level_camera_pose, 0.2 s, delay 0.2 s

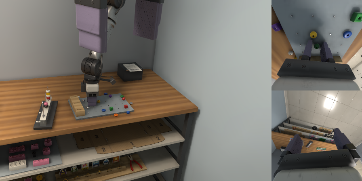R -12 82 342, 0 100 0, -62 0 -78, 94. L -159 584 1067, 0 100 0, 24 0 -97, 28. Base. Camera 610, 3 43 90, 100 -8 0
R497521335500600500438500422094 L460646517500600500524500403028 B500500500

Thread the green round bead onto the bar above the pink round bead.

L460646517500600500524500403000
